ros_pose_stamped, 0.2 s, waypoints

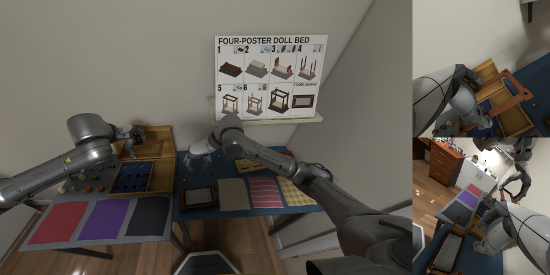R 465 9 277, -3 5 -100, 8 100 4, 30, tips 15 28 134, 26 74 136, 7 74 135, -11 43 71. L 549 256 327, 0 -11 -99, -100 0 0, 82, tips 10 0 133, 25 -98 135, 7 -99 135, -11 -99 131. Base. Head -4 45. Camera 137 -4 783, 70 -5 -71, -7 -100 0
right_pose: {position: {x: 0.4647, y: 0.0085, z: 0.2765}, orientation: {x: -0.038, y: -0.999, z: -0.023, w: 0.018}}
right_gripper: {position: 0.0302}
right_thumb: {thumb_x: 0.0148, thumb_y: 0.0277, thumb_z: 0.1341}
right_index: {index_x: 0.0256, index_y: 0.0742, index_z: 0.1357}
right_middle: {middle_x: 0.0068, middle_y: 0.0740, middle_z: 0.1350}
right_ring: {ring_x: -0.0108, ring_y: 0.0435, ring_z: 0.0709}
left_pose: {position: {x: 0.5492, y: 0.2557, z: 0.3274}, orientation: {x: 0.707, y: -0.705, z: 0.041, w: 0.038}}
left_gripper: {position: 0.0819}
left_thumb: {thumb_x: 0.0104, thumb_y: -0.0002, thumb_z: 0.1335}
left_index: {index_x: 0.0247, index_y: -0.0978, index_z: 0.1353}
left_middle: {middle_x: 0.0066, middle_y: -0.0988, middle_z: 0.1353}
left_ring: {ring_x: -0.0113, ring_y: -0.0986, ring_z: 0.1314}
base: {forward: 0.0000, left: 0.0000, turn_left: 0.000}
head: {pan: -0.069, tilt: 0.785}

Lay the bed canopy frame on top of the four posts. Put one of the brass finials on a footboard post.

right_pose: {position: {x: 0.4629, y: -0.0370, z: 0.2696}, orientation: {x: -0.032, y: -0.999, z: -0.015, w: 0.016}}
right_gripper: {position: 0.0308}
right_thumb: {thumb_x: 0.0148, thumb_y: 0.0273, thumb_z: 0.1348}
right_index: {index_x: 0.0256, index_y: 0.0744, index_z: 0.1357}
right_middle: {middle_x: 0.0068, middle_y: 0.0741, middle_z: 0.1350}
right_ring: {ring_x: -0.0108, ring_y: 0.0439, ring_z: 0.0703}
left_pose: {position: {x: 0.5332, y: 0.2260, z: 0.3198}, orientation: {x: 0.708, y: -0.704, z: 0.041, w: 0.038}}
left_gripper: {position: 0.0668}
left_thumb: {thumb_x: 0.0095, thumb_y: -0.0127, thumb_z: 0.1344}
left_index: {index_x: 0.0240, index_y: -0.0907, index_z: 0.1356}
left_middle: {middle_x: 0.0062, middle_y: -0.0968, middle_z: 0.1353}
left_ring: {ring_x: -0.0110, ring_y: -0.0971, ring_z: 0.1317}
base: {forward: -0.0001, left: 0.0000, turn_left: 0.000}
